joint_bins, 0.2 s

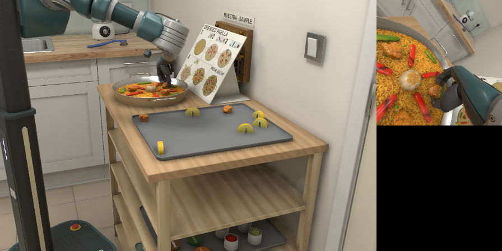R joints 57 48 -81 99 73 -41 -28, 527 -83 47, 17 -6 -98, 31 95 0, 40, tips 15 19 124, 24 75 125, 7 74 126, -10 40 66, -22 39 59. Torso joints 804. Base. Camera -540 -1327 519, 64 66 -38, 72 -69 1

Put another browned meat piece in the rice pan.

131 131 130 135 128 123 132 109 128 127 128 128 129 128 128 129 128 128 128 128 128 128 128 128 128 128 128
